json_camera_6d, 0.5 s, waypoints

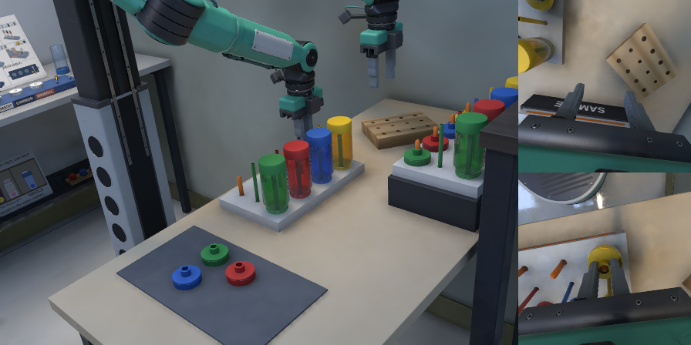R 112 -83 1342, 11 88 45, 68 -40 61, 18. L 294 -226 1300, 12 88 46, 68 -41 61, 60. Base. Camera 626, -11 -88 -46
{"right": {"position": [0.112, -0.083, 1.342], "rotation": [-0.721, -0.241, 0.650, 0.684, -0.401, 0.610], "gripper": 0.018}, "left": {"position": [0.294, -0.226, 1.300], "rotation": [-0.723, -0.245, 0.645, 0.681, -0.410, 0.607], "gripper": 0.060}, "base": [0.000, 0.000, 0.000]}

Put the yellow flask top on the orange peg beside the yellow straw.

{"right": {"position": [0.113, -0.068, 1.350], "rotation": [-0.720, -0.235, 0.653, 0.683, -0.404, 0.608], "gripper": 0.000}, "left": {"position": [0.294, -0.226, 1.300], "rotation": [-0.723, -0.245, 0.645, 0.681, -0.411, 0.607], "gripper": 0.060}, "base": [0.000, 0.000, 0.000]}
